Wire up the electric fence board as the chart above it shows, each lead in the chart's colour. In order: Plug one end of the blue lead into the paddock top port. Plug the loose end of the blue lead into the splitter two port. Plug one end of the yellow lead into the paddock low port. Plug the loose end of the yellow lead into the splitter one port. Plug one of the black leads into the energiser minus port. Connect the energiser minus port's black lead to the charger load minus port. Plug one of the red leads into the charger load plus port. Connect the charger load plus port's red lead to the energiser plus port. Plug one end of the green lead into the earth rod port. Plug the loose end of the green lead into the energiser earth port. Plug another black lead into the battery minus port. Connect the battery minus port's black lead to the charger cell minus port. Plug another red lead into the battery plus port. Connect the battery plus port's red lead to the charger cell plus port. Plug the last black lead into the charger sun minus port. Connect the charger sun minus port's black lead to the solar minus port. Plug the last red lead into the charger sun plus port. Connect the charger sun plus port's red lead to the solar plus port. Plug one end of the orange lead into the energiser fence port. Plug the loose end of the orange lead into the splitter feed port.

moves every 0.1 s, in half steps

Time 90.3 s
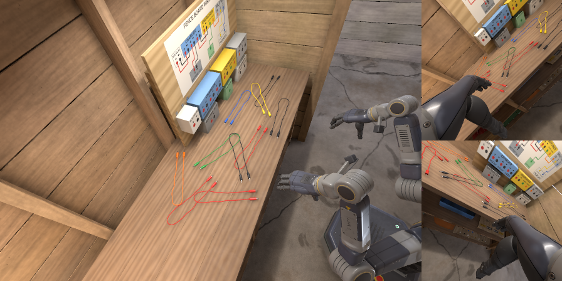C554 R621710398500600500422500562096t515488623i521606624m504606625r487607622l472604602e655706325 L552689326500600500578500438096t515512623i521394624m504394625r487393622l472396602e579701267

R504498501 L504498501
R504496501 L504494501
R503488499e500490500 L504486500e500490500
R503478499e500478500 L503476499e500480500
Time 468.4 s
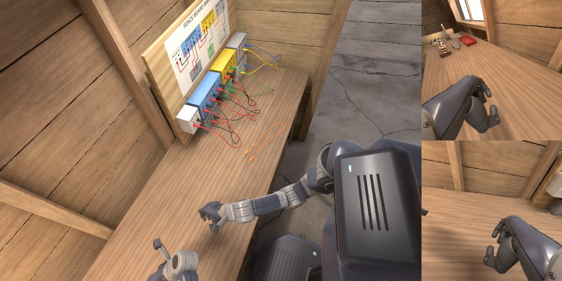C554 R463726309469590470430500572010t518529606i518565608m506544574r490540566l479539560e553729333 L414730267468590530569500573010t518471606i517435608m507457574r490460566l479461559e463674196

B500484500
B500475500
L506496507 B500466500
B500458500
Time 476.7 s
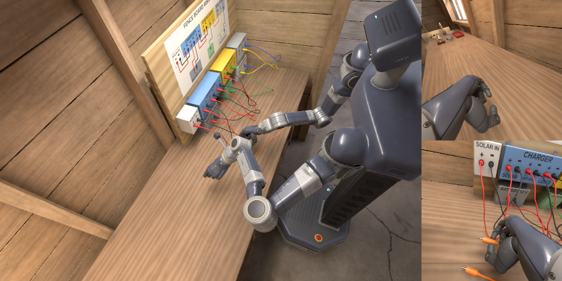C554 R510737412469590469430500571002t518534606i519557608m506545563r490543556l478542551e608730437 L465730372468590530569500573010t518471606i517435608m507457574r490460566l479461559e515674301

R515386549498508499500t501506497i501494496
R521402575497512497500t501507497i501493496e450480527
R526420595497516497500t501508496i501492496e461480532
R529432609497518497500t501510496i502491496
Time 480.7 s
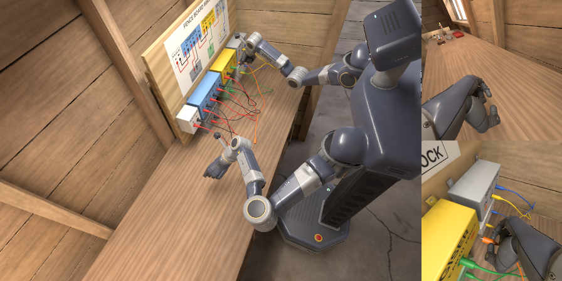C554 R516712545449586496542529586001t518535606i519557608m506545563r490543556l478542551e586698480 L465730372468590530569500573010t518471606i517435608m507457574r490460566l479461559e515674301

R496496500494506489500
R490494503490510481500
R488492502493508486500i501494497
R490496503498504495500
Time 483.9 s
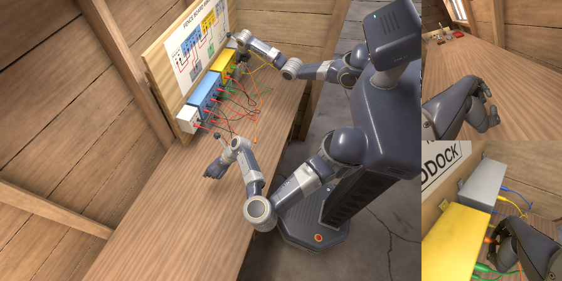C554 R511712547458590493550529581000t515537606i518557608m506546561r490544555l477542550e578684482 L465730372468590530569500573010t518471606i517435608m507457574r490460566l479461559e515674301

R500496500t505520486i505478485l501500500
R492494499i505479485m500500501r500500501
R484492498t504517490i503483489m500500501r501500500
R477490499
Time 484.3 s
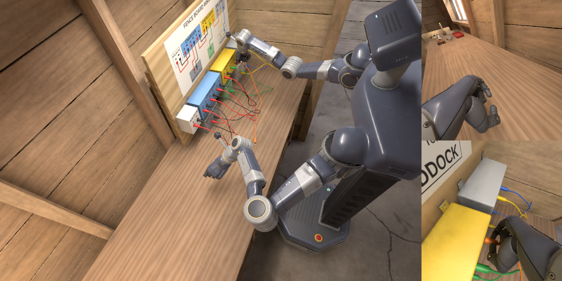C554 R510712547458591494551529581000t513537605i519557609m506546562r490544555l478542550e577683482 L466730373468590530569500572010t518471606i517435608m507457574r490460566l479461559e515674301

R475492498t506519488i505480486
R475494497t507522485i505477483r499500501l500500501
R476492495t509524484i506475480
R478490495t509526481i507473477
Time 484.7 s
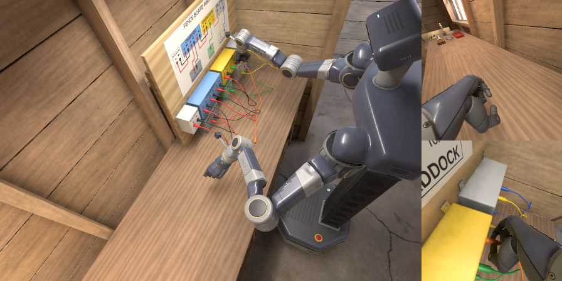C554 R510711547458591494552529580000t512538605i518558609m506546562r490544556l478542551e576680482 L466730373468590530569500572010t518471606i517435608m507457574r490460566l479461559e515674301

Rt509527480i507472476m500499501
R479488498
R480488501
R482490501
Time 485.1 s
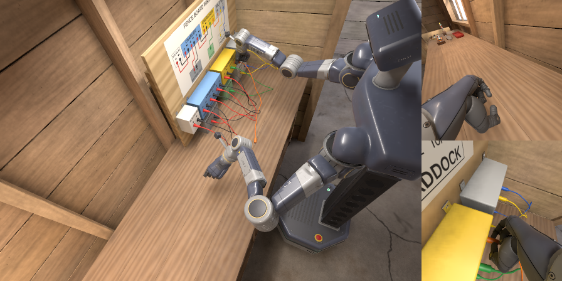C554 R509711547459591493552529580000t511540605i518560609m507545563r489544556l477542551e576680482 L466730372468590530569500573010t518471606i517435608m507457574r490460566l479461559e515674301

R482492501
R482494501
R481496499
R484496498
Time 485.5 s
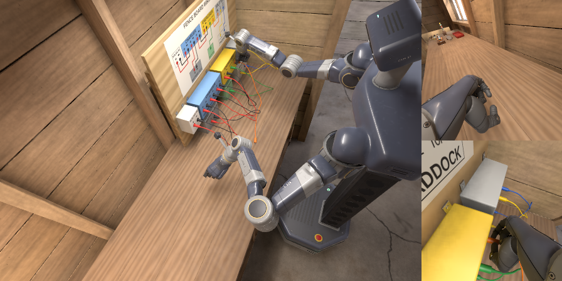C554 R509711547458591494552529580000t511540604i518560609m507545563r489544556l477542551e576680482 L466730372468590530569500573010t518471606i517435608m507457574r490460566l479461559e515674301

R493498497
R505500498
R510500496
R512500496
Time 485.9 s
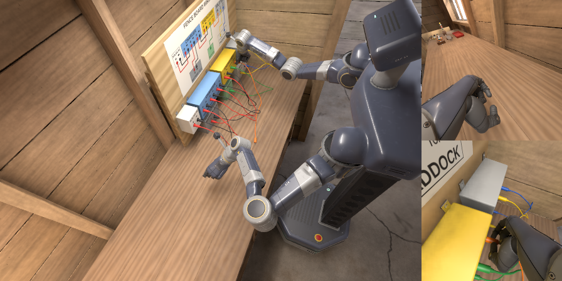C554 R510712547457590494550529581000t513539605i518559608m507545563r489544556l477542551e577683482 L465730372468590530569500573010t518471606i517435608m507457574r490460566l479461559e515674301

R510498496
Rt508522483i506473480m500501499r500500499
Rt507519487i505476484m500501498r500500498l500500499
Rt506515490i504479488
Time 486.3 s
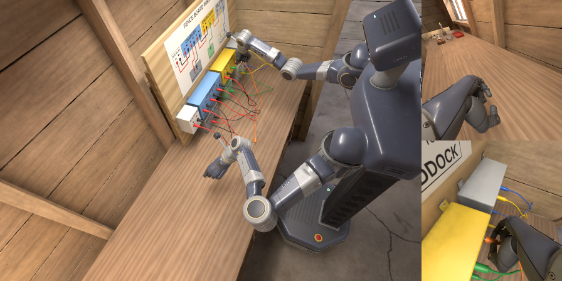C554 R511712547458590494550529581000t513538606i519558609m506546561r489544555l477542550e578685482 L465730372468590530569500573010t518471606i517435608m507457574r490460566l479461559e515674301

Rt505513492i503484491r500500499
Rt501505497i501495497m500500501r500500501l500500501
Rt500501500i500502500
Rt500500499i500503500
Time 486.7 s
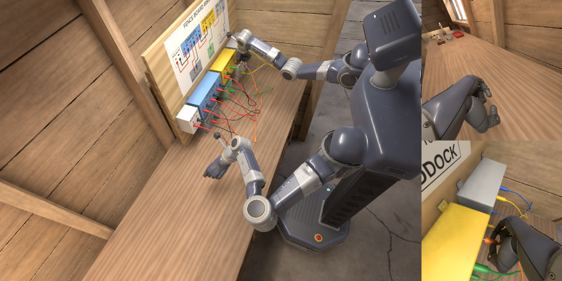C554 R511712547458590494550529581001t513536606i519559609m506546562r490544555l477542551e578684482 L465730373468590530569500573010t518471606i517435608m507457574r490460566l479461559e515674301

Rt500498499i500504499
Rt500497499i500504499
Rt502492502i499506499m500499505r500498503l501500501
Rt503494501i499503500m500498507r501496504l501499503
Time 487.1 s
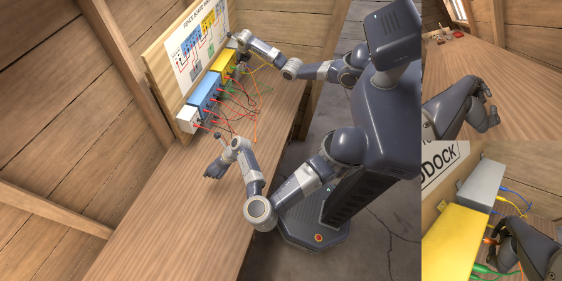C554 R511712547458590494550529581009t514531606i518565608m506545565r490542557l477542551e578685482 L466730372468590530569500573010t518471606i517435608m507457574r490460566l479461559e515674301

Rt503496501m500500507r500498504l501498504
Rm500500506r500498504l501497506
Rt502500500m500500505r500500506l501498505
R504502500504496506500t501500500m500499504
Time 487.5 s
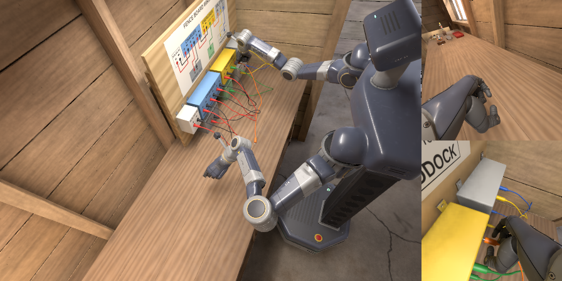C554 R511712547457590494550529582011t517529606i518565608m506544572r490540563l478539558e578685482 L465730372468590530569500573010t518471606i517435608m507457574r490460566l479461559e515674301

R505504498506494511500
R507506499506492513500r500500502l501500501
R507504499506492513500
R505502498505496509500l500500501
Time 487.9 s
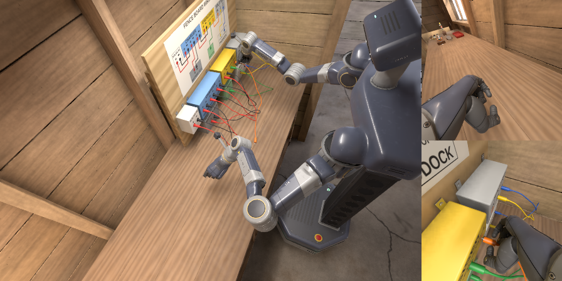C554 R512713547449586495543530585010t517529606i518565608m506544574r490540566l479539559e582692481 L466730373468590530569500573010t518471606i517435608m507457574r490460566l479461559e515674301

R503500497
hold
hold
hold
Rt500505500i500495500
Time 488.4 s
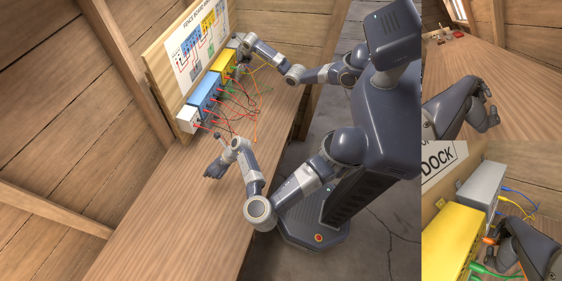C554 R512713547449586496542529586010t517529606i518565608m506544574r490540566l478539559e583694481 L465730372468590530569500573010t518471606i517435608m507457574r490460566l479461559e515674301

hold
Ri501494500
Ri501494500
Rt500497500i501494500
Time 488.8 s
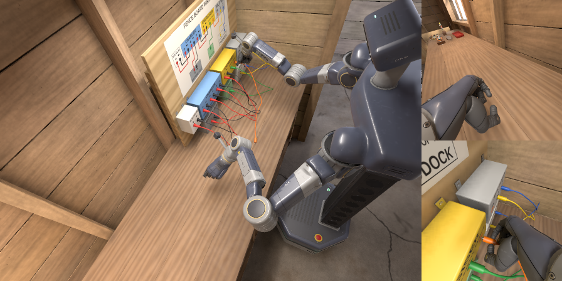C554 R512713547449586496542529586003t517533607i518558609m507544574r490540566l478539559e583694481 L465730372468590530569500573010t518471606i517435608m507457574r490460566l479461559e515674301

Rt500498500i500499499
Rt501506496i501494495m500500499r500500498l501500499
Rt502515492i502489491m500500497r500500497l501500497
Rt502519490i503485490
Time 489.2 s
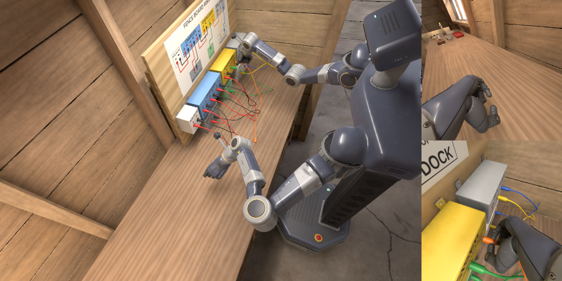C554 R512713547449586496542529586001t518534605i519556606m507544572r490540564l479539558e583694481 L465730373468590530569500573010t518471606i517435608m507457574r490460566l479461559e515674301

Rt502516491m500500497r500500497l501500497
Rt502517492i503484491m500500497r500500497l500500498
Ri503483491m500500497l500500498
Rt502516491i503483490m500500497r500500497l500500498
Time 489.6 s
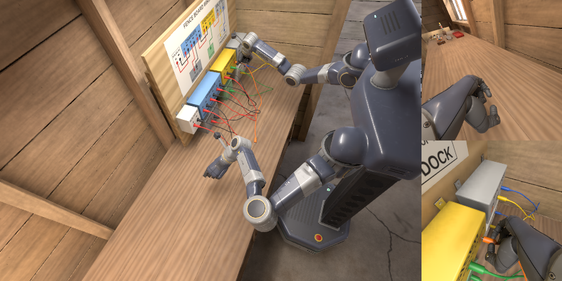C554 R512713547449586496542529586000t517535605i519556608m507544568r490540561l479539555e583694481 L466730373468590530569500573010t518471606i517435608m507457574r490460566l479461559e515674301

Rm500500497l500501498
hold
R498496499t504524483i506477482m500500497r500501498l500501498
R491494501t504526481i506475479
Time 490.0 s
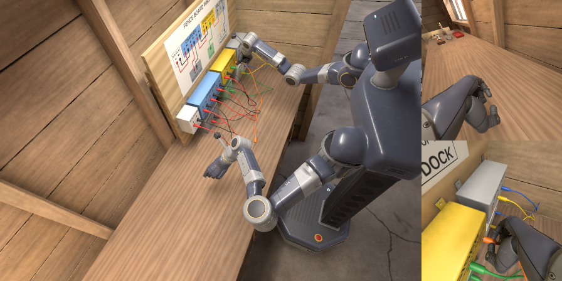C554 R511713547449586496543529586000t517536605i519556607m507544565r490540558l479540553e583693481 L466730372468590530569500573010t518471606i517435608m507457574r490460566l479461559e515674301

R484492502t505528480i507473478m500501498r500501498l500501498
R478492502499498502500m500501498
R473490502r499501499l500501499
R469490503
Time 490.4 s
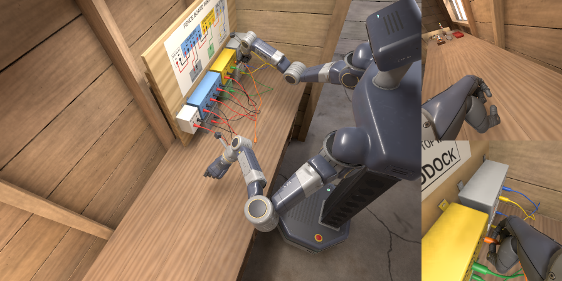C554 R510712548449586495543530585000t515537605i518557607m507545563r490541557l478542551e581690481 L466729373468590530569500572010t518471606i517435608m507457574r490460566l479461559e515674301

R469490503
Rt508526481r500502499
R479492498502498501500
R479490498
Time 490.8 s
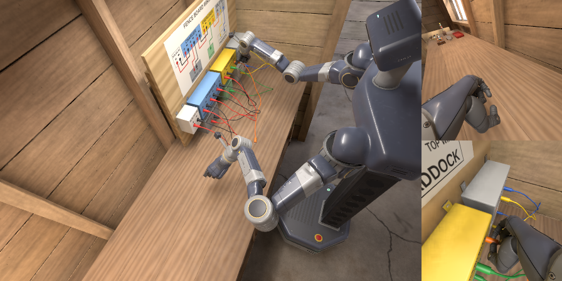C554 R509712548450586495544530585000t514538604i518558608m507545562r490543556l478542551e580689481 L466730373468590530569500572010t518471606i517435608m507457574r490460566l479461559e515674301

R486492498
R498496499
R507500499
R510500497
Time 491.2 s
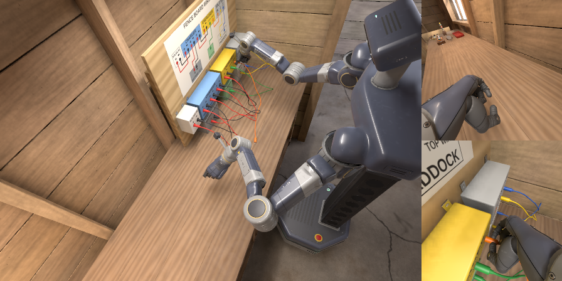C554 R509712548449586495543530585000t515537604i518558608m507545562r490543556l478542551e581691481 L465730372468590530569500573010t518471606i517435608m507457574r490460566l479461559e515674301

R510498497
hold
hold
Rt504521486i505477484
Rt501508496i502491496
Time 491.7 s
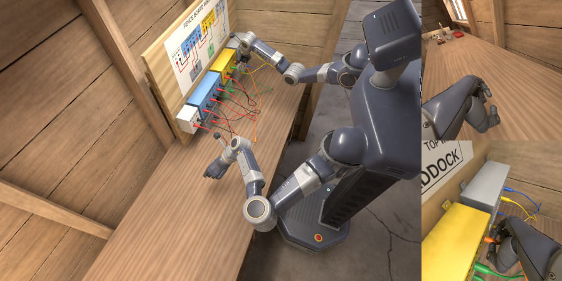C554 R509712548449586495542530586000t516537605i519558608m507545562r490543556l478542551e582692481 L465730372468590530569500573010t518471606i517435608m507457574r490460566l479461559e515674301

Rt500499500i500501500
Rt500498500i499502500
Rt500497500i499503499
Rt499496499i499503499
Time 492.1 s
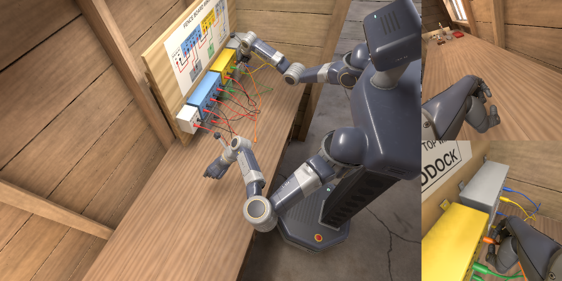C554 R510712547449586495542530586004t516534606i518561608m507545562r490543556l478542551e582692481 L466730372468590530569500573010t518471606i517435608m507457574r490460566l479461559e515674301

Rt500494500i499506499m500499505r500498504l500498504
Rt501495501i499504500m500499506r500499503l500499503
Rt502498501i500502500m500501507r500498507l501498506
Rm500500506r500499504
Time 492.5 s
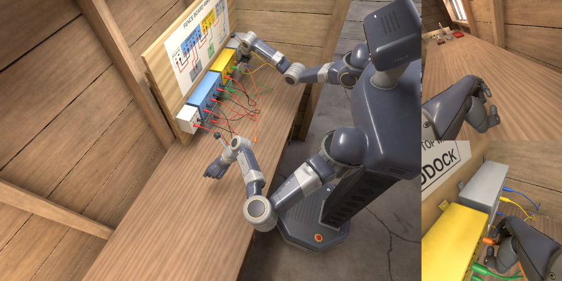C554 R510712548449586495542530586011t517529606i518565608m507544569r490541561l478540556e582692481 L465730373468590530569500573010t518471606i517435608m507457574r490460566l479461559e515674301

Rm500500505r500500504l500500503
R503494499502496501500m500499504r500500502l500500502
R504488501502494501500r500500502l500500502
R510482502501490498500
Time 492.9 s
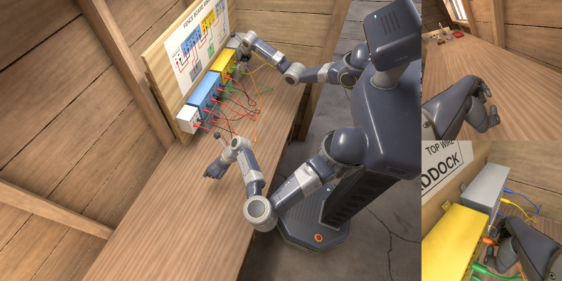C554 R511711548449586494539529587010t517529606i518565608m507543574r490541564l478539559e582692481 L465730372468590530569500573010t518471606i517435608m507457574r490460566l479461559e515674301

R515474500503484499500r500500502
R526466489503480499500r500499501
R537462472503474499500e529518509
R543466453504462500500
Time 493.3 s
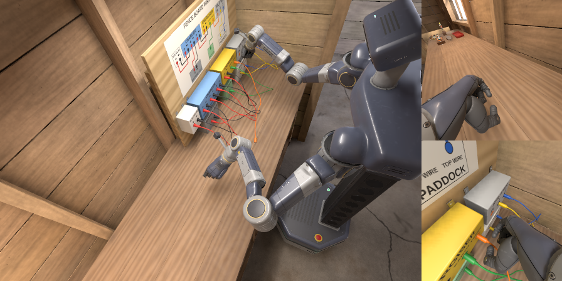C554 R517704544452587487524527593010t517529606i518565608m507543574r490540566l478539559e586694483 L465730373468590530569500573010t518471606i517435608m507457574r490460566l479461559e515674301

R543476437507452499500
R540482432509448499500
R537486429509446499500
R535488424506446500500
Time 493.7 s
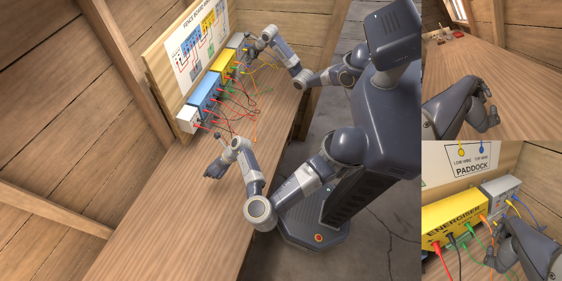C554 R525700529459588476486520597010t517529606i518565608m507543574r490540566l478539559e595703481 L466730372468590530569500573010t518471606i517435608m507457574r490460566l479461559e515674301

R531490418506446502500
R527492407506446502500
R524492393506448502500
R516494381506452502500
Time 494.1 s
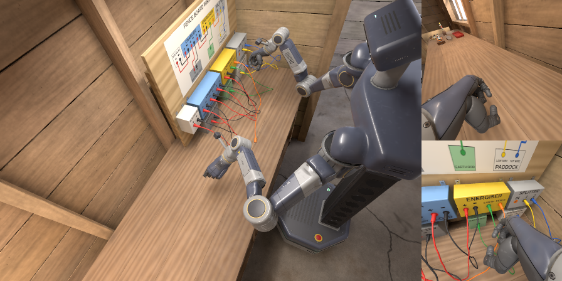C554 R531699508469589467450515586010t517529606i518565608m507543574r490540566l478539559e600710477 L466730373468590530569500573010t518471606i517435608m507457574r490460566l479461559e515674301

R509498376505456504500e511528472
R503498374505458504500
R503498374503458503500
R504500372503458503500
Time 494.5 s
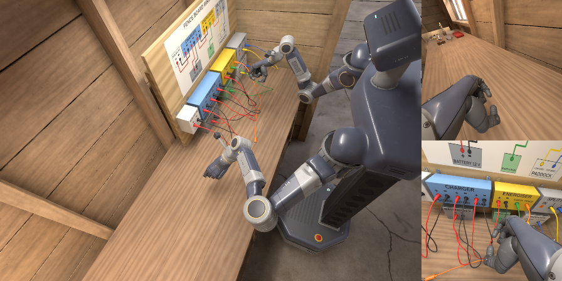C554 R533698481478590462426510567010t517529606i518565608m507543574r490540566l478539559e601716470 L465730372468590530569500573010t518471606i517435608m507457574r490460566l479461559e515674301

R503502374502460505500
R499510374500460504500
R496522377500460504500
R488546390502460505500
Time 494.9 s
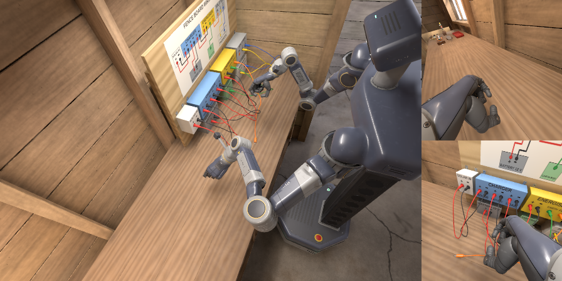C554 R532702454486590459409505542010t517529606i518565608m507543574r490540566l478539559e602721462 L465730372468590530569500573010t518471606i517435608m507457574r490460566l479461559e515674301

R483568403502462505500
R478586420500466504500
R474598436500470504500
R475608449500474504500
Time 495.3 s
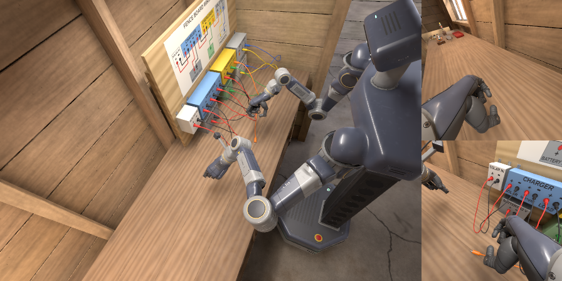C554 R527722437494590457402502518010t517529606i518565608m507543574r490540566l478539559e610729449 L465730372468590530569500573010t518471606i517435608m507457574r490460566l479461559e515674301

R480612459500480504500
R490606477499488504500
R497590492499494502500
R500566500
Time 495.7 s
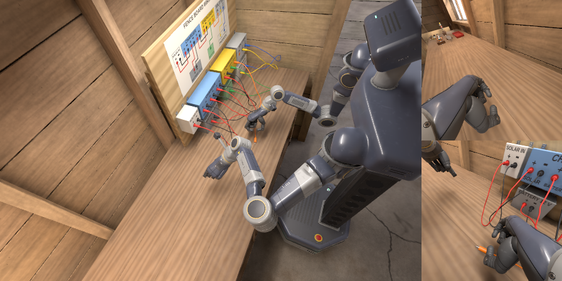C554 R525743432497590456400501509010t517529606i518565608m507543574r490540566l478539559e620732439 L465730372468590530569500573010t518471606i517435608m507457574r490460566l479461559e515674301

R501542503
R503522503
R504508501
hold
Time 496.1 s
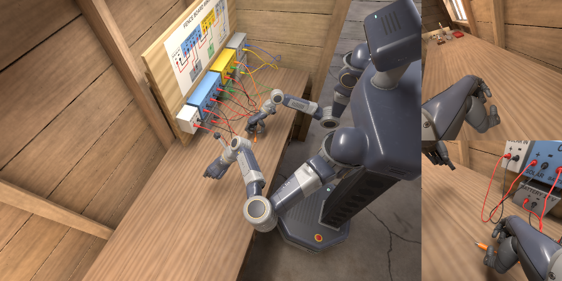C554 R525748432497590456400501509010t517529606i518565608m507543574r490540566l478539559e622732437 L465730372468590530569500573010t518471606i517435608m507457574r490460566l479461559e515674301

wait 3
R502498501
hold
hold
R501514496499504502500
R499530491501508503500
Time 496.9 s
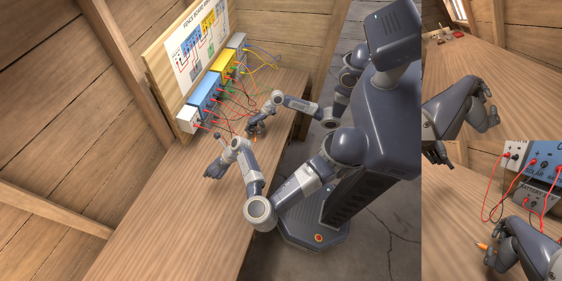C554 R525750432495590456401500511010t517529606i518565608m507543574r490540566l478539559e623732436 L465730372468590530569500573010t518471606i517435608m507457574r490460566l479461559e515674301

R501532487501508503500
R502526490500506500500
R502524494500504500500
R501522498
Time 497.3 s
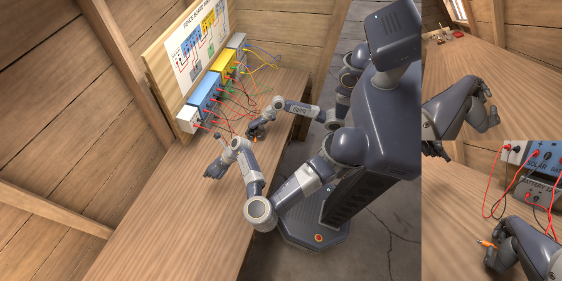C554 R525756430493590457401500515010t517529606i518565608m507543574r490540566l478539559e626732433 L465730372468590530569500573010t518471606i517435608m507457574r490460566l479461559e515674301

R502518501
R502516501
R502514501
R502510501
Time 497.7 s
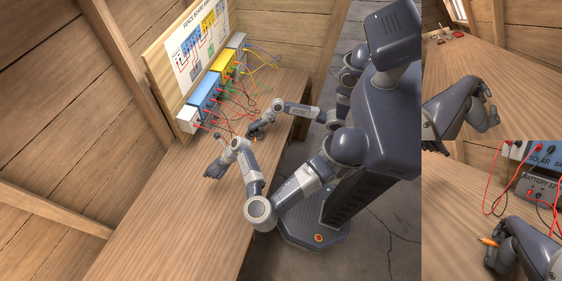C554 R524759430493590457401500515010t517529606i518565608m507543574r490540566l478539559e627732432 L465730372468590530569500573010t518471606i517435608m507457574r490460566l479461559e515674301

hold
hold
hold
Rt500504500i500496500
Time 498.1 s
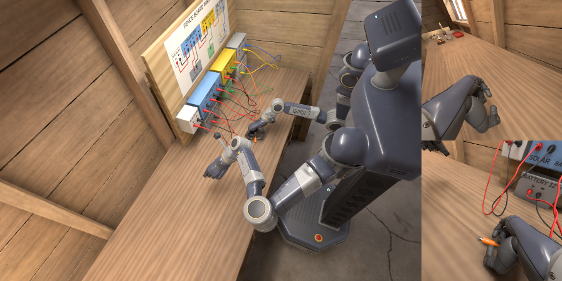C554 R524759430493590457401500515010t518529606i518565608m507543574r490540566l478539559e627732432 L465730372468590530569500573010t518471606i517435608m507457574r490460566l479461559e515674301

Ri500495500
Rt500504500
Ri501495500
Rt500502500i501495500
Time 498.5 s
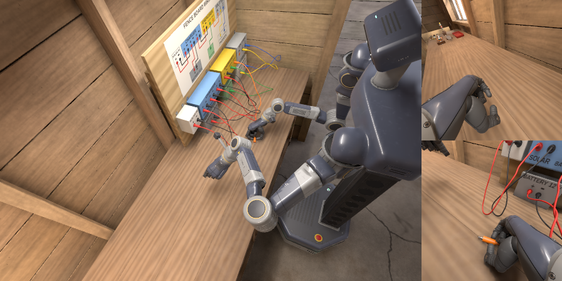C554 R524759430493590457401500515003t518533606i518559608m507543574r490540566l478539559e627732432 L465730372468590530569500573010t518471606i517435608m507457574r490460566l479461559e515674301

Ri501495500
Rt500500499i500499499
Rt500505497i500495496m500500498r500501498l501500498
Rt501510495i501492494m500500497r500500497
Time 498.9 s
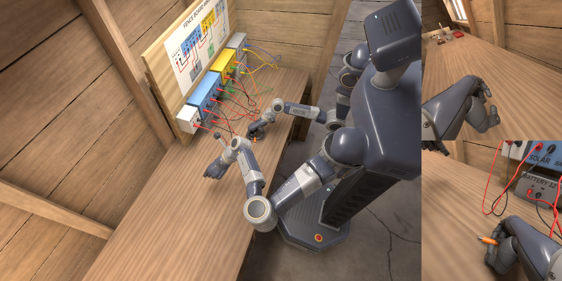C554 R524760430493590457401500515001t518534605i519557607m507544573r490540565l479539558e627732432 L465730372468590530569500573010t518471606i517435608m507457574r490460566l479461559e515674301

Rt501507497i501494497m500500497l501500497
Rt501504499i501496499m500500497r500500497
Rm500500497r500500497l501500498
Rt500504499m500500497r500500497l500500498
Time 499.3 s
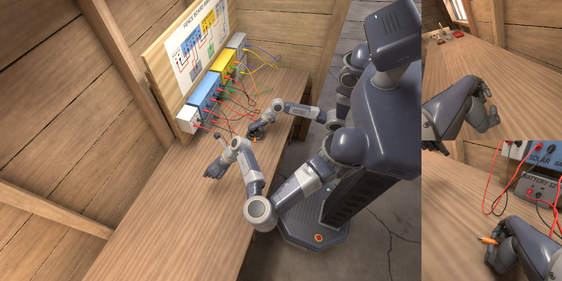C554 R524759430493590457401500515001t518534606i519557607m507544569r490540561l479539555e627732432 L465730372468590530569500573010t518471606i517435608m507457574r490460566l479461559e515674301

Rm500500497r500500497l500500498
hold
R502498501m500500497r500501497l500501498
R502492501
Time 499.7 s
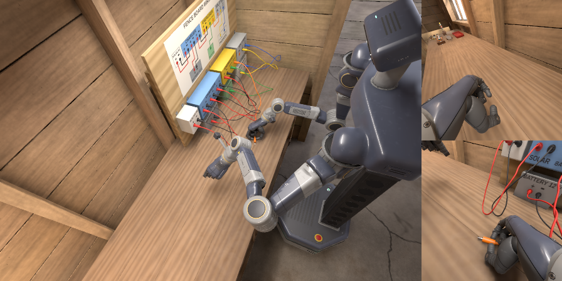C554 R524759430493590457401500515001t518534606i519557607m507544566r490541558l479540553e627732432 L465730372468590530569500573010t518471606i517435608m507457574r490460566l479461559e515674301

R502484501m500500497l500501498
R503472499
R503462499t501504498m500501498r499501499l500501499
R503444499
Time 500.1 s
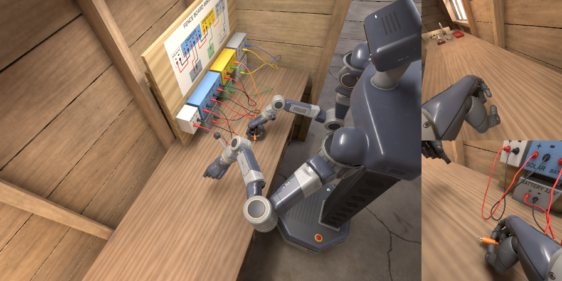C554 R525753430493590457401500515001t518534606i519557608m507544563r490541557l478541551e626732433 L465730372468590530569500573010t518471606i517435608m507457574r490460566l479461559e515674301

R504426501
R506400507r500502499
R507380514500502500500e452490556
R517376528499506502500t501505498e449486563
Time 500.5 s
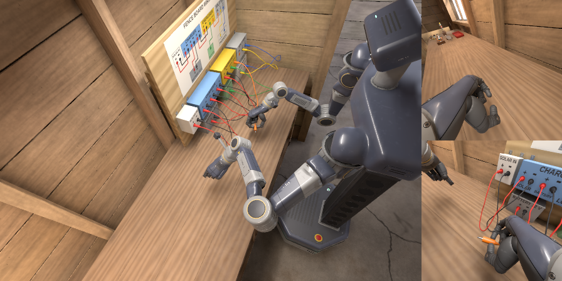C554 R525730432492590457401499517002t518534606i519557608m507545563r490543556l478541551e619731440 L465730372468590530569500573010t518471606i517435608m507457574r490460566l479461559e515674301

R526384547499510502500t501506497i501494497
R534392561499514502500t501507496i501493496
R537400575499518502500t501508496i501492496
R535414590501524503500t501509495i501491495
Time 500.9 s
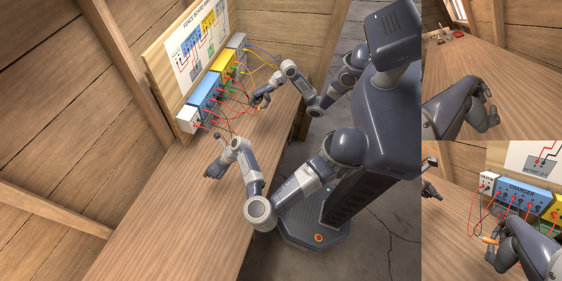C554 R532707447485590459404497529001t518535606i519557607m507545563r490543556l478541551e609727453 L465730372468590530569500573010t518471606i517435608m507457574r490460566l479461559e515674301

R532430601501530503500t501510495i502490495
R525454614500538504500
R520474622502544505500t501510496i502491496
R514490626504548506500t501511495i500490495
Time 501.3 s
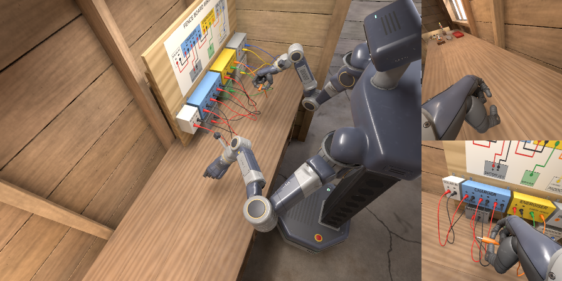C554 R536698472471590467417494556001t518535606i520557608m507545563r490543556l478541551e607723462 L465730372468590530569500573010t518471606i517435608m507457574r490460566l479461559e515674301

R510496625507550505500t501512494i500489494
R510500625507550505500
R509500627507552505500e509494515
R507500626507552505500
